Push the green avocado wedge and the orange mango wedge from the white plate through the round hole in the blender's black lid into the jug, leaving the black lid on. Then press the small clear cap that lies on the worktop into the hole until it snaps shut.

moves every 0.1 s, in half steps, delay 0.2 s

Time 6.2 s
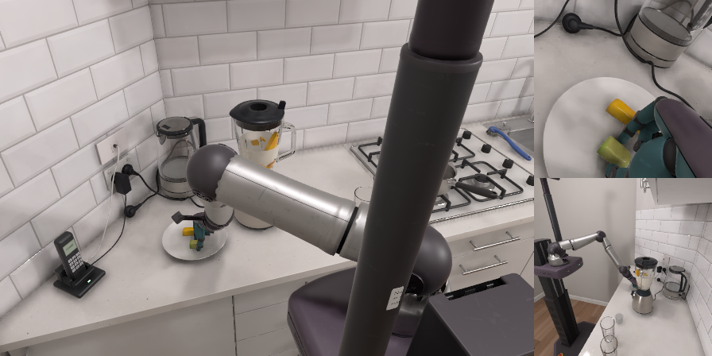C536 R448722469480598493471500596014t515526625i515567625m506543574r490540566l479539560e478603392

Rt499506499i500495500
Rt500502499i500499500
Rt500506498i501495498m500500499l500500499
R504498498t500510497i501492497m500500497r500500497l500500498
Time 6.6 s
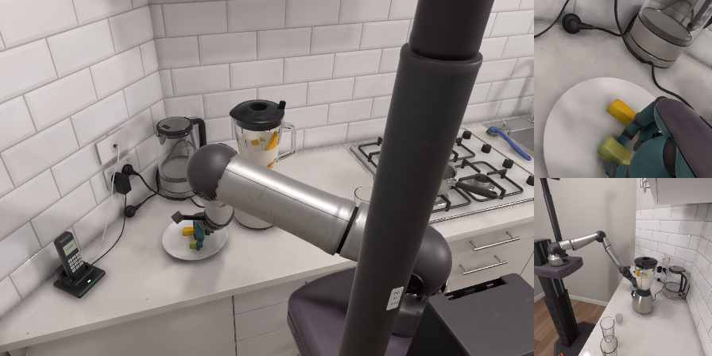C536 R448722469480598493471500596010t516529625i515563626m506543574r490540566l479539560e478603392

R504470498502500500500t500514497i501489497l501500497
R504438498m500500497r500500497e510446494
R504396500504498496500t501510498i501492498m500500497r500500497l501501497e524406497
R506374500506494492500t501505498i501495498m500500497r500500497
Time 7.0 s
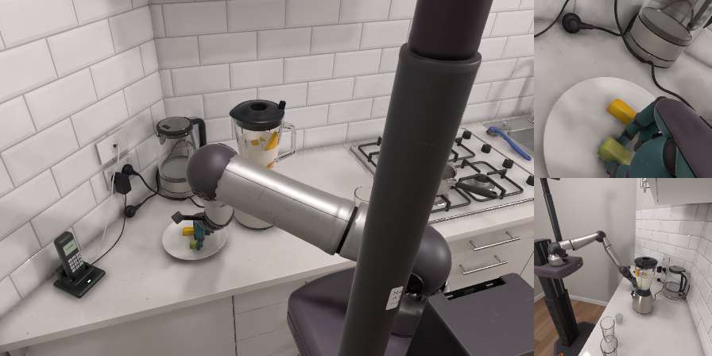C536 R448720469480598494471500596007t515530624i515562625m506544572r490540563l479539557e478600391

R508360504508490488500t502504499m500500497r500500497l500500498
R510358504513486482500t502506498i501494498m500500497r500501498l500500498
R512356506515484480500t501508498i501493498m500500497r500501498
R512356506517482476500t501509498i501492498m500500497r500501498l500501498
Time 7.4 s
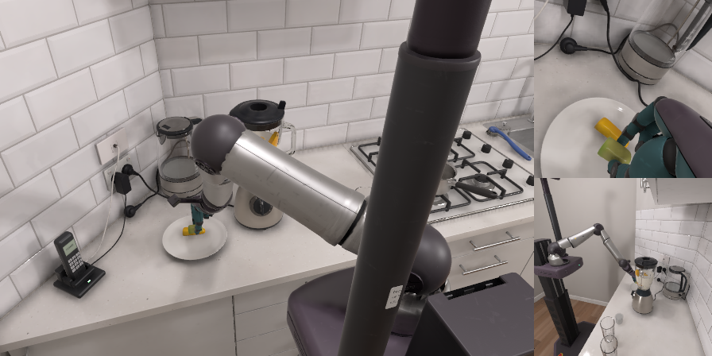C536 R449700469485599497468498595008t515530624i516562625m507544568r490540560l479540554e486579392

R512354506517480476500t500510498i501491498m500500497e637384552
R512354506517480476500t501511497i501490497m500501498r499501498e635402544
R512354506517480478500m500501498l500501499
R512356504517482476500t502511497i502489497r500501499
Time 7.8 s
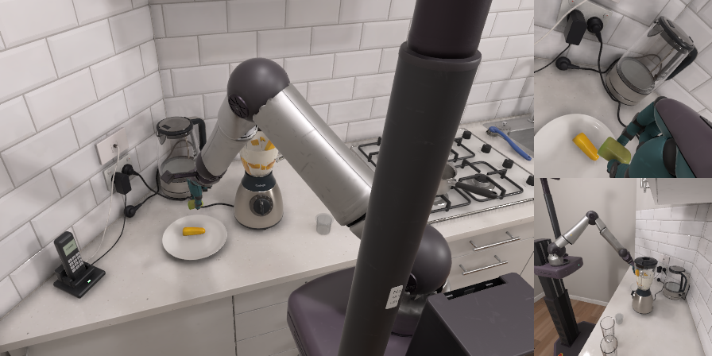C536 R451677471497600505458494591007t515530624i515562625m507544564r490541558l479541552e506560398

R512358502515482476500r500501499l500501499
R512358504515482476500t501508498i501493498
R514358506515482476500t500505499i500495499m500500501r500501500
R518360509517480476500m500500502r500500502l501499502
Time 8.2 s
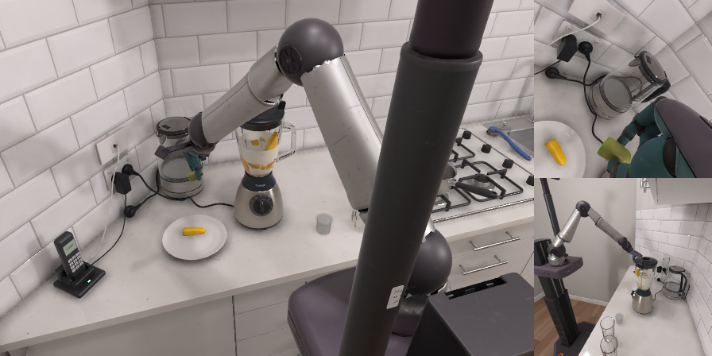C536 R452653472509598515448492585008t516531624i516562625m507545563r490542556l478542551e520549397

R526364515517480476500t501505499m500499503
R533368523519478475500r500499502
R549378537519478475500
R565392550519478473500
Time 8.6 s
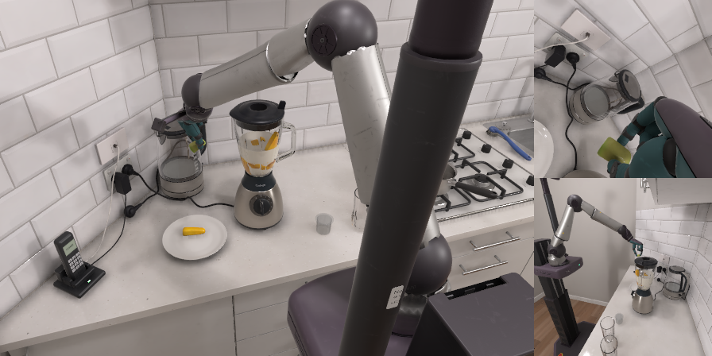C536 R456631475520595526438492578008t515530624i515563626m507544565r490542558l479541553e529543393

R582414564519480473500
R594436575519480475500
R602462583517482476500
R608480585517482480500e543500519
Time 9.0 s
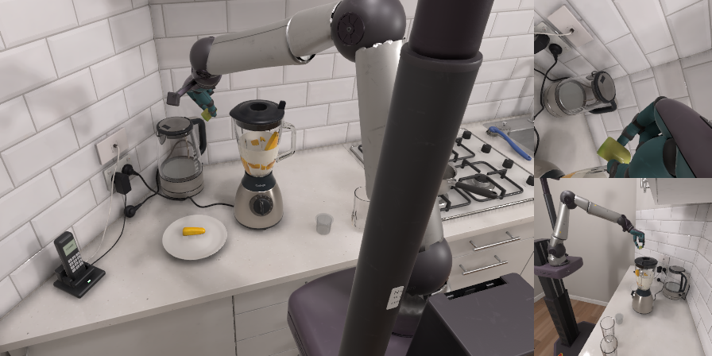C536 R466613484530587539428494569008t516530624i515563626m507544566r490542559l479541553e537540391

R608494587515484480500t500507498i501493498m500500501
R608502585515486482500t500508498i501492498m500501500
R594504575512488486500t500505499i501494499
R574504558510490488500t501505499i501494498
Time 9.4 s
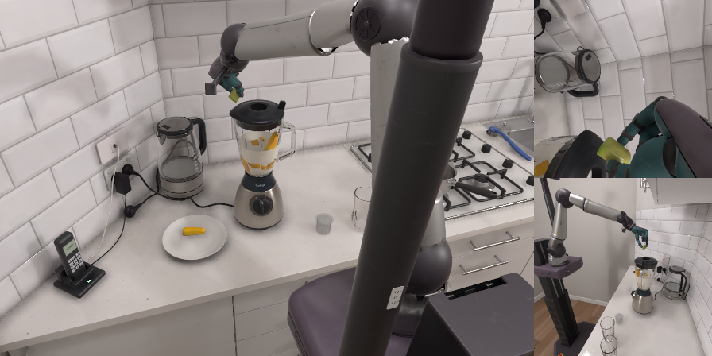C536 R483610499536579549421498561008t515530624i515563625m507544566r490542559l479541553e544540394

R547502533t501507499i501493498
R524500515t501505499i501495498m500500501
Rt501506499
Rl500500501
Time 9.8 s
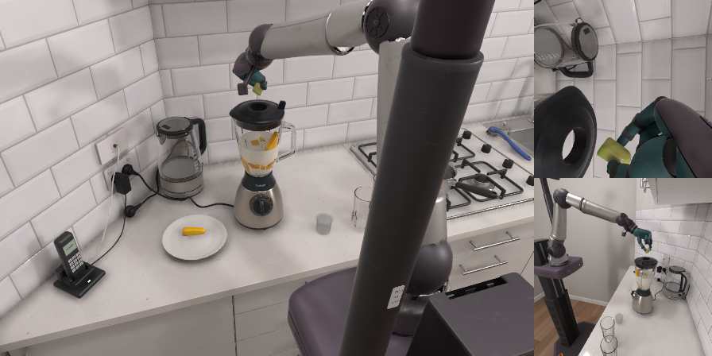C536 R495610508538574555418500557008t515530625i515562625m507545565r490542559l479541553e547541397

hold
hold
hold
hold
hold
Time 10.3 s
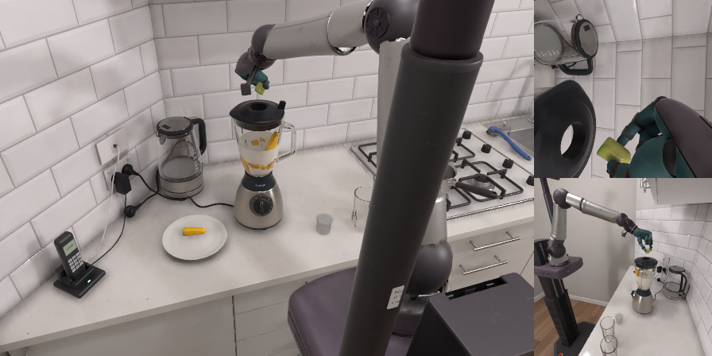C536 R495610509538574555417500556008t516530625i516563625m507544566r490542559l478541554e547541397

R504498496
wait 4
R500506496508498494500
R498512492518498489500
R496520488529496481500
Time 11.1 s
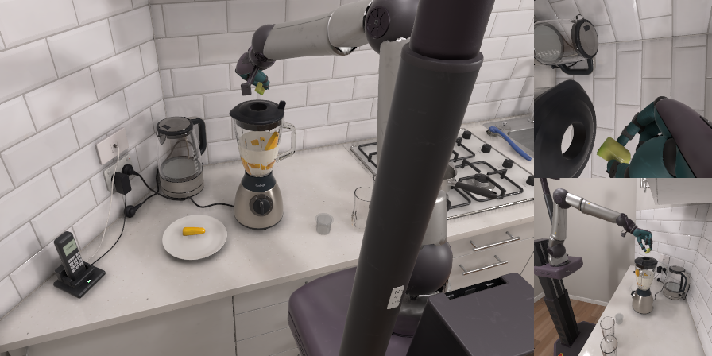C536 R495610508538573556417500556008t516530625i516563625m507544566r490542559l478541554e547541397

R494522486535496477500
R494524484537494477500
R494524486537494477500
R496524486537494479500
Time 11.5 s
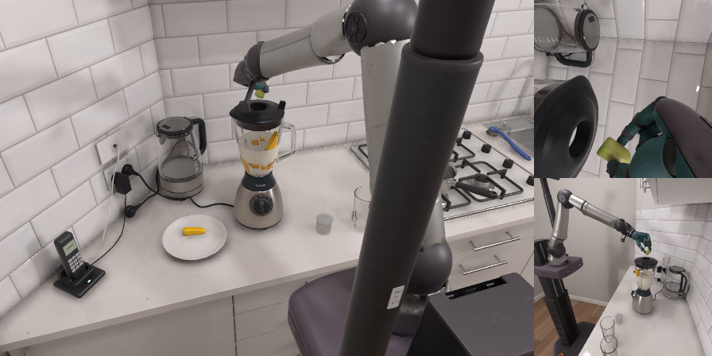C536 R494614507545558568416500555008t516530625i516563625m507544566r490542559l478541554e535540391

R496524490533494481500
R496530490526496485500
R496540492518496489500
R498540492
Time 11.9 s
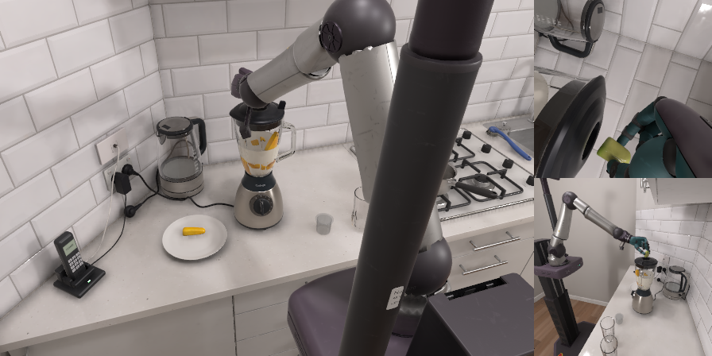C536 R494618506548539579415500552008t516530625i516563625m507544566r490542559l478541554e530542391

R502528494
R504512496502500500500
hold
hold
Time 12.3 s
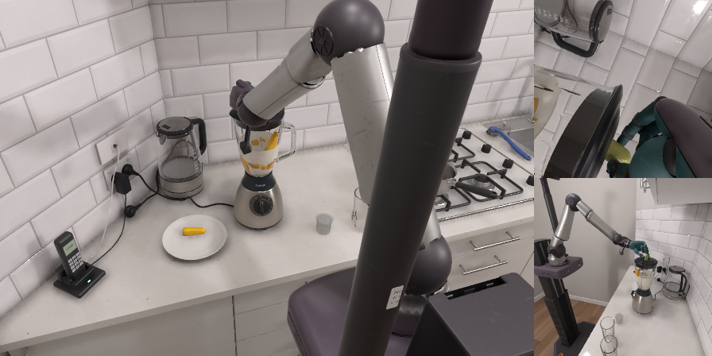C536 R493623505548534581414500551008t516530625i516563625m507544566r490542559l478541554e528544393

hold
Rt501505499i500496499
R504500498t500502500i500499500
Rt500499500i500501500
R502494496t500497500i500503500
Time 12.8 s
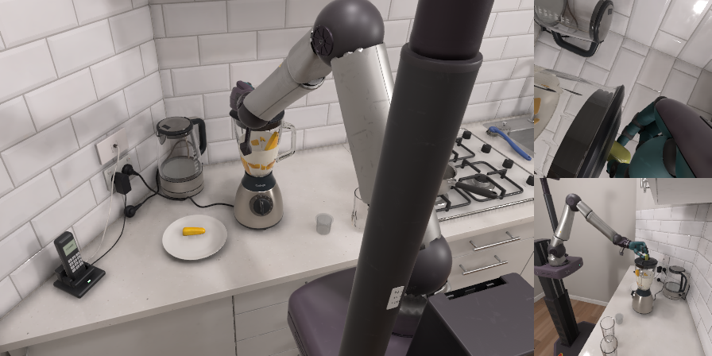C536 R493623505548534581414500551009t516530625i516563625m507544566r490542559l478541554e528544394

R492470490498500502500t500495500i500505500
R479444477496502506500t500486499i500514500m500499503r500500502l500499502
R453436465490508516500t500488499i500511500m500498504l500499504
R427446456481514525500t500492499m499500506
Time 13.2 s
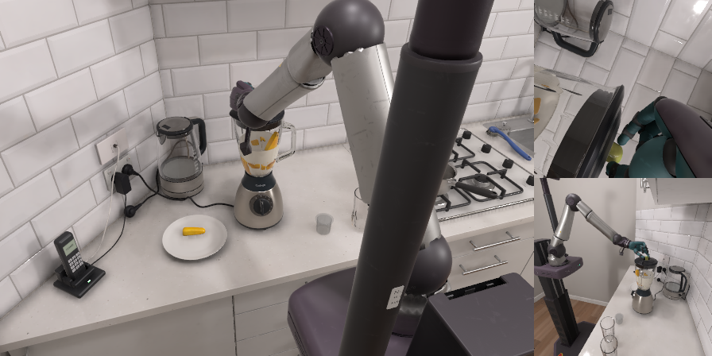C536 R492621505548535580414500552015t516526625i516568625m507544566r490542559l478541554e529543391

R409464455475518533500m499500505r500500502l501499503
R403478455471518535500l501499502
R405486455471518537500r500500502
R409492455471518537500r500500502l500500501
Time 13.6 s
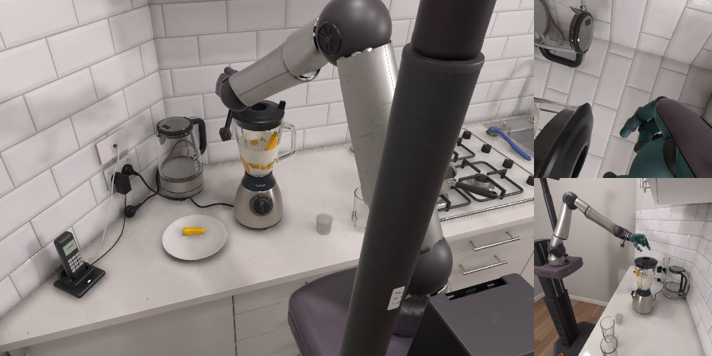C536 R481613498548549573419494558029t515515624i515577625m506543573r490542562l479539558e527541387

R415502458471518537500
R421516462471518537500r500500502
R429536466471520535500
R439554472471520537500r500499501
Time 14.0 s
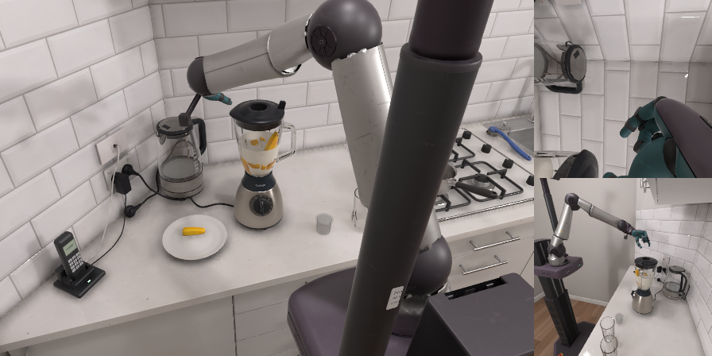C536 R465613491543569558427488568030t515515624i516577625m506543574r490541564l478539559e524543389

R451578477471518537500r500499501
R463598481471518537500
R476616487473518533500
R486630494475516531500
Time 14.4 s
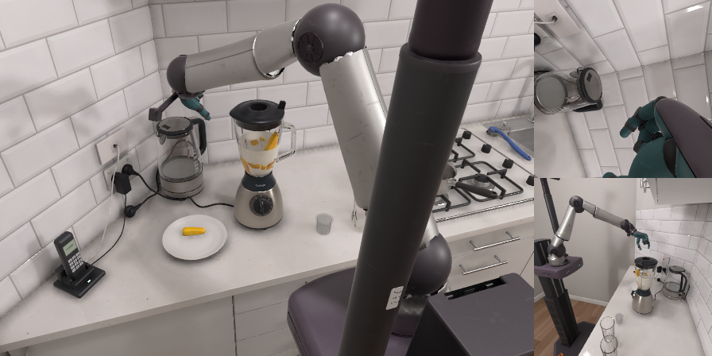C536 R454624486532585541438486577030t515515624i516577625m506543574r490541566l478539559e520548394

R496638498477516529500
R502640500477514529500
R504640500479514529500
R506640500479514527500e465556543
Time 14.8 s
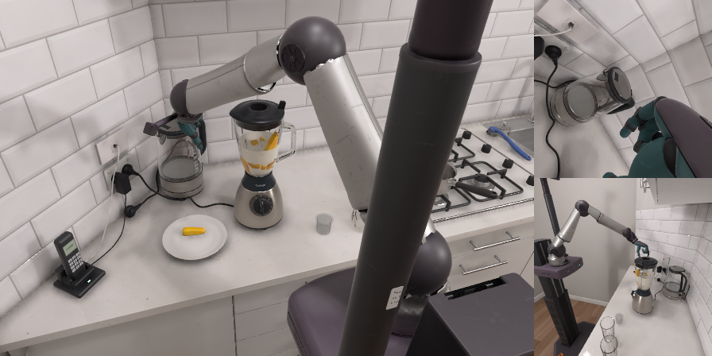C536 R450645484519595526448488585030t515515624i516577625m506543574r490540566l478539559e514554400

R504642498479514527500
R504642498479514527500
R504642500479514527500
R504640500479514527500
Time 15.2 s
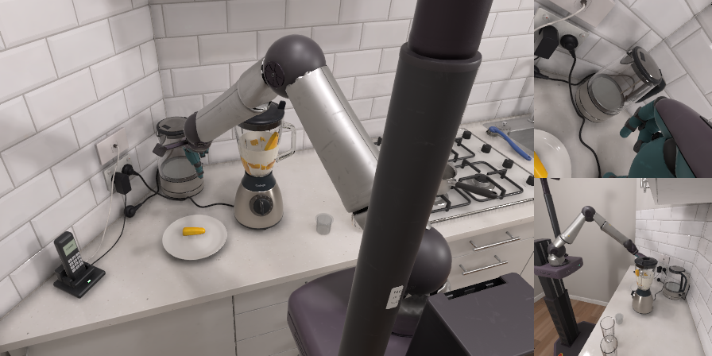C536 R450669484506599513457491590030t515515624i516577625m506543574r490540566l478539559e508564406

R506640500479514527500
R506638500479514527500
R504620498483512524500
R504594500487508520500
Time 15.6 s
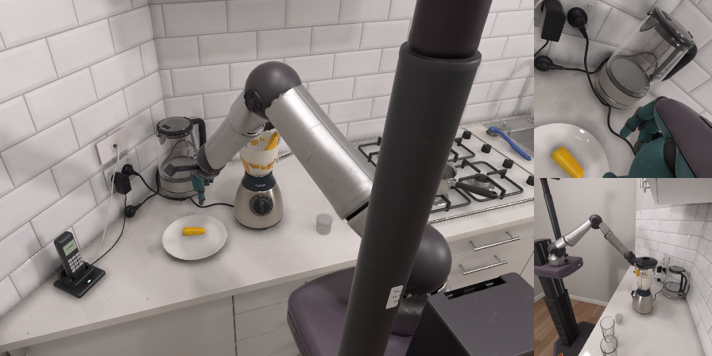C536 R450693484491600501465496594030t515515624i516577625m506543574r490540566l478539559e499579411

R502556498
R504526498496502506500
R502506498
hold
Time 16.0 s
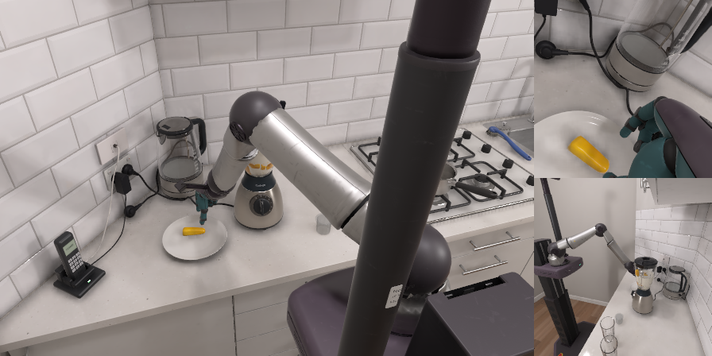C536 R449708483481598494470500595030t515515624i516577625m506543574r490540566l478539559e495589412

hold
hold
R484512496502502500500t500505500i500496500
R468528495502504500500
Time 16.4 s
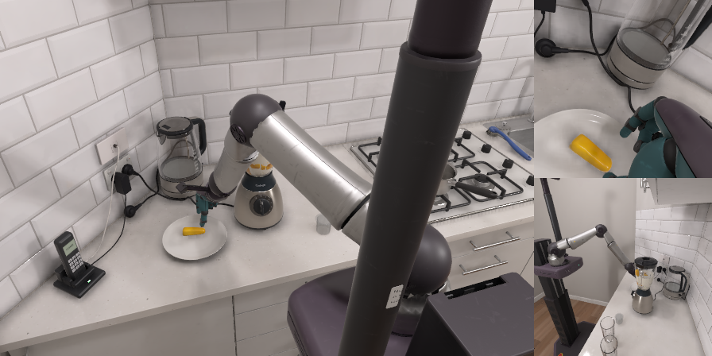C536 R449709483480598493470500595030t515515624i516577625m506543574r490540566l478539559e496589413

R456548493502506500500i499496500
R460556495t499504500i499496500
R472558495i500496500
R486552498t500503500i500495500
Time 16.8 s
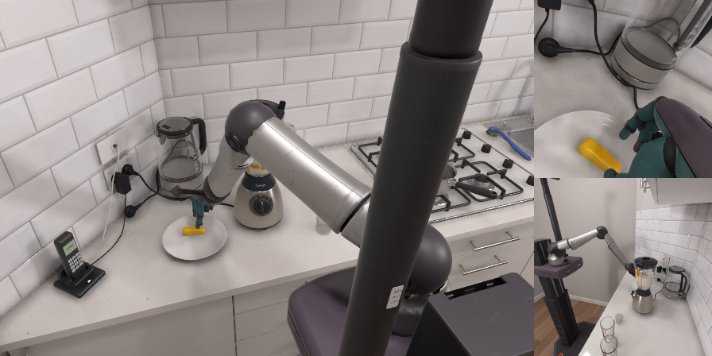C536 R444714483480598495472500596023t516520624i515573625m506543574r490540566l478539559e491596411

R496534498t500503500i500495500
Rt500503500i500495500
R502504498t500503500i500495500
Rt500503500i500495500
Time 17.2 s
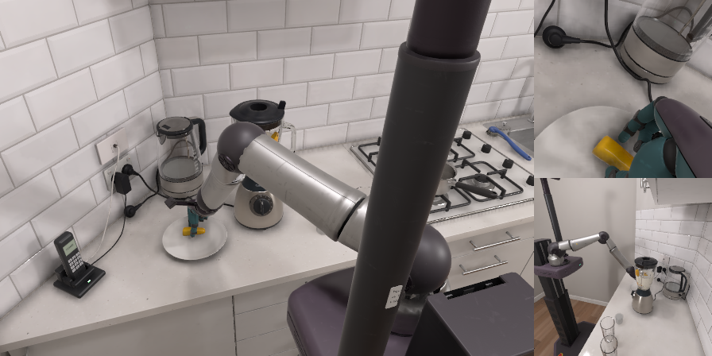C536 R441722483480598495473500596017t515523624i515568625m506543574r490540566l478539559e489603411

R504500498t500504500i500495500
Ri500495500
Rt500499500i500494500
Rt500503500i500496499
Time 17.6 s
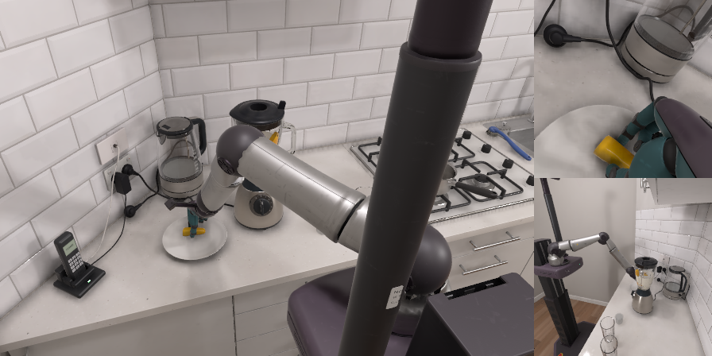C536 R441722483480598495473500596012t515526624i515563626m506543574r490540566l478539559e489603411

Rt500508498i501493497m500500498r500500498l500500498
R504496498t501514497i502490496m500500497r500500497l501500497
R504470498t501513497
R504436500t501513497m500500497r500500497l501501497
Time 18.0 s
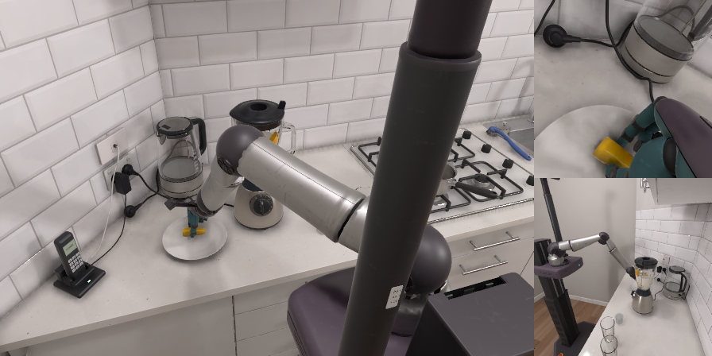C536 R441722483480598495473500596011t515526624i516560625m506544573r490540565l478539558e489603411

R504396498502498498500t501510498i501492498m500500497r500500497
R504372498506494494500t501506499i500495499m500500497l500500498
R508360498508490488500t501505499i500496499m500500497r500500497l500500498e566386512
R510356500513486482500t501506499i500494498m500500497r500501498l500501498e574390512
